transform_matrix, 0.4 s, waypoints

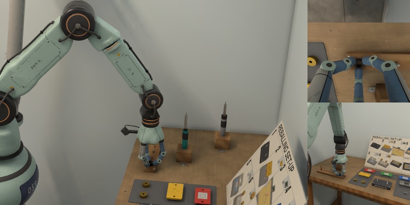R 437 134 829, 1 0 -100, 47 88 0, 17, tips 0 -16 146, 15 9 146, -15 8 146. Base. Camera 653 -1252 1696, -14 90 -41, 99 16 2
matrix: -0.884 0.467 0.007 0.437 0.467 0.884 -0.002 0.134 -0.007 0.002 -1.000 0.829; gripper: 0.017; thumb: 0.000 -0.016 0.146; index: 0.015 0.009 0.146; middle: -0.015 0.008 0.146
base: 0.000 0.000 0.000

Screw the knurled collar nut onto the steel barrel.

matrix: -0.884 0.468 0.009 0.436 0.468 0.884 -0.001 0.134 -0.008 0.003 -1.000 0.836; gripper: 0.002; thumb: 0.000 -0.011 0.144; index: 0.009 0.005 0.143; middle: -0.009 0.005 0.143
